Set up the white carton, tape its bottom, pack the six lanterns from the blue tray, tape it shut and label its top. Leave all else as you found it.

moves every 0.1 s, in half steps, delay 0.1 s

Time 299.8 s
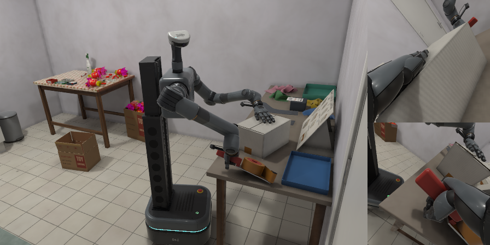C524 R548699557490599504538500592000t516532618i523532597m506529579r488526580e482593526 L609680635507590457486544589027t557397574i533357596m506347601r478356597e541666735

Rt501502499i500498496m500501497r500499495 Lt502501500r501501502
Rt500500499i500498495m500501497r500499494 Lt501500500
Rt500498499 Lt502501500r501502502
Rt500497499i500498495 Lr501504504
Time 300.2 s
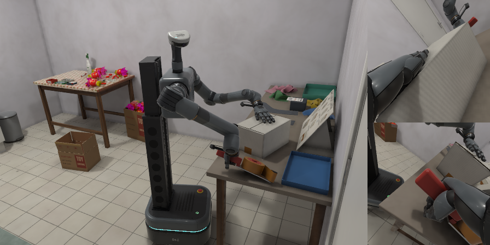C524 R548699557490599504539500592000t516532618i523531594m506531578r488526578e481593526 L609680635507590456486544589027t557396574i533357596m506347601r478355597e541666735

Ri500499496r500499497 Lr501503503
Rt500501499i500499496 Lr501502502
Rt501504499i500500497m500500498 Lt501500500
Lr501502502
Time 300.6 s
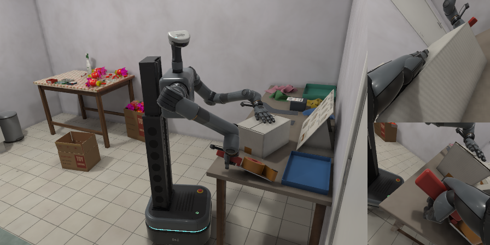C524 R548699557490599504539500592000t516531616i523530588m506531578r488526578e481593526 L609680635507590456486544589028t557397574i533357596m506347601r478356597e541666735

Lt502501500r501502502
Lr501502502
hold
Lr501502503
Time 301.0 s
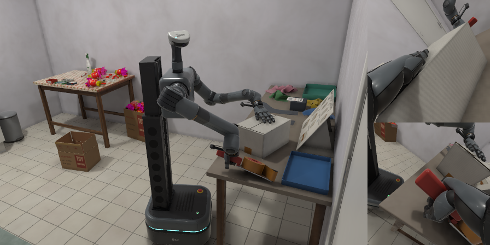C524 R548699557490599504538500592000t517533616i523530588m506530578r488526578e481593526 L609680635506590457486544589028t557397574i533357596m506347601r478356596e541666735

Rt500500503i500501498m500503499r500503499 Lt500500501r501502503
Rt502509502i500500496m500501496r500500496 Lt502501501r501502503
Lr501502503
Ri500500496r500498495 Lr501502502
Ri500499495r500499495 Lt501500500r501501501
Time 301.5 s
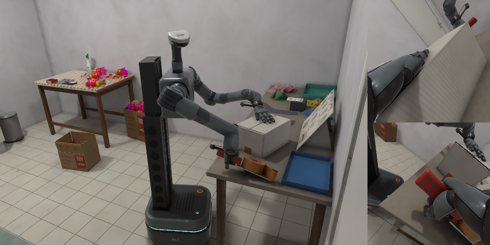C524 R548699557490599504538500592000t517534619i523532586m506532577r488527578e482593526 L609680635507590457486544589028t558397574i533357596m506347601r478355597e541666735

Rt501508498 Lr501502502
Ri500499495 Lr501501501
Lt502501500r501501501
Lt501500500
Lr501501500
R502500500499500496500 Lm500504505r501501500
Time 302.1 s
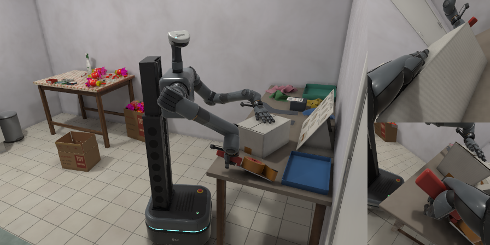C524 R548699557490599504538500592000t517537619i523533582m506532577r488527577e482594526 L609680635507590456486544589028t559397574i533357597m506347602r478356598e541667735

Lt502501500r501501500
Lt501500500i499502503r501501499
R504498499t500501502i500500497m500502498r500502499 Lr501501499
Rt502514498i500500495m500500495r500500495 Lm500503504r501500498
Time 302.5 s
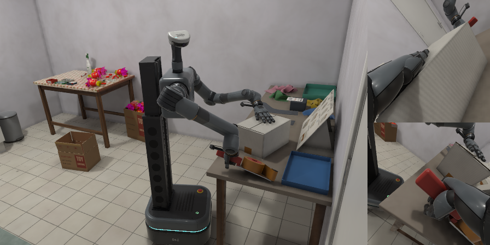C524 R548699557490599505538500592000t517537619i523533581m506532577r488527577e481593526 L609680635507590456486544589028t558397574i533357597m506347602r478356598e541667735

Rt503515497r500499494 Lt502501500i500501502r500499497
Ri500500496 Lt501501500i499502502m500505505r500498496
Ri500500496 Lm500507508r500498495
Rt502511497i500500496 Lm500506507r500498495
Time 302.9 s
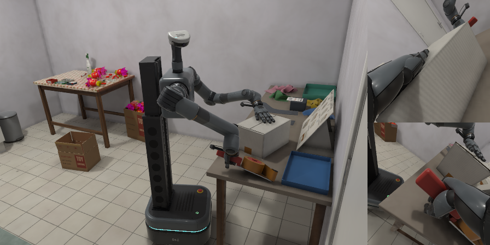C524 R548699557490599505538500592000t518540619i524534577m506533577r488528578e482593526 L609680635507590456486544589028t558397574i533357597m506347602r478355597e541667735

Ri500500496 Lt502501500i499503503m500505505r500498495
Lt503501500i499502502m500508508r500501501
Lt503501500m500504503r500502504
Lt503501500i500501501r501504506
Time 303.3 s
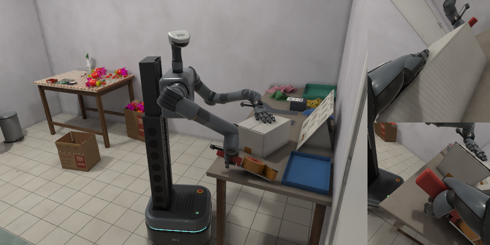C524 R548699557490599505538500592000t518540619i524534576m506533577r488528577e482593526 L610679635507590456486545588028t560398574i533358597m506348603r478354593e541667735

Lt500500501m500503502r500501503
Lt499500500i500501500m500503502
Lt498499500i500501500m500503501
Rt500502501i500501496m500502497r500502498 Lt496499500i500501499
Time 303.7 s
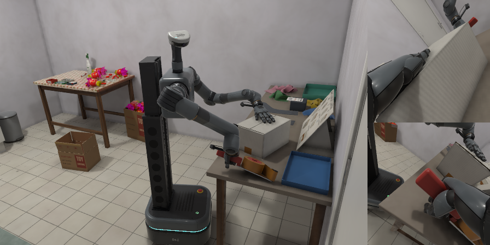C524 R548699557490599505538500592000t518541619i524534576m506533577r488528577e482593526 L609680635507589456486545588028t561398574i533358597m506348603r478355597e541667735

Rt503516496i500500496m500500495r500499493 Lt498499500i500500498r500503503
Rt503517495 Lt497499500i500500498m500505503
Rm500499494 Li500499497r500502502
Lt497499500i500499497m500504503r500501500
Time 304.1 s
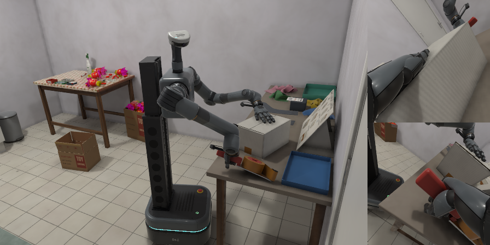C524 R548699557490599505538500592000t518541620i524535575m506533577r488528577e481593526 L609680635507590457486544589028t559397574i533357596m506348600r478355596e541667735

Li500498495m500503503
Lt497499501i500498496m500504505
Li500498494
Li500498494m500504506
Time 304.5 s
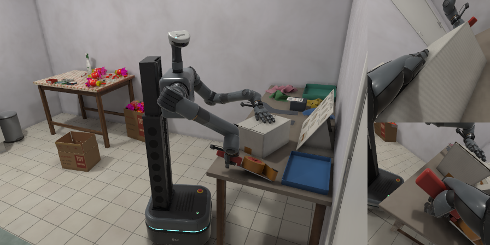C524 R548699557490599505538500592000t518542619i524535575m506533577r488528577e482593526 L609680635506590457486543589029t558397574i534355594m506347599r478355595e541666735

Lt498500500i500499497r500503504
Lt499500500i500501503m500505507r500504504
Lt498500500i500502505r500502503
Lr500502503
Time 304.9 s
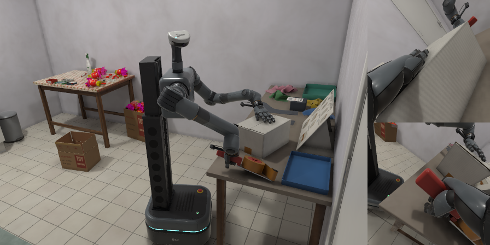C524 R548699557490599505538500592000t518541619i524535575m506533577r488528577e482593526 L609680635507590457486543589030t557396574i534354592m506346600r478355595e541666735

Li500503504m500506507r500501502
R498484502 Lt501500500r500503504
R493466505 Lm500506507
R487434508 Lm500506508
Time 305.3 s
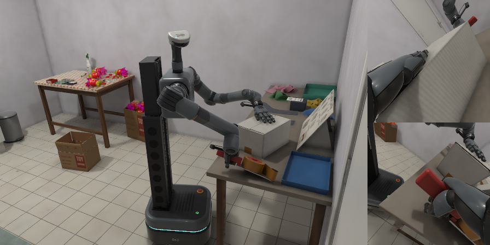C524 R548697557490599505538500592000t518541619i524535575m506533577r488528577e480590527 L610680635507590457486544589028t556396574i534356595m506346600r478355596e541666735

R481406511 Lt498500500
R485384508 Lt499500501i500502502m500506507
R491374507e448436547 Lt499500501m500507507
R499376508500502500500 Lt500500501i500503503m500509510r500502502
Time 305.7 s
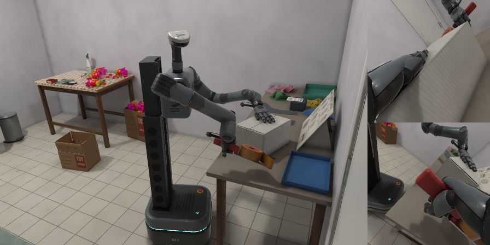C524 R544676559491599504538500592000t518542619i524535575m506533577r488528577e471575536 L609680635507590457486544589028t556396574i533356595m506346601r478355597e541666735

R506380511502502502500 Lm500507508
R522398529507502505500 Lt500501500m500507507r500502502
R543418551511504509500 Lm500506506r500503503
R562436570516506512500 Lt501501499m500510509
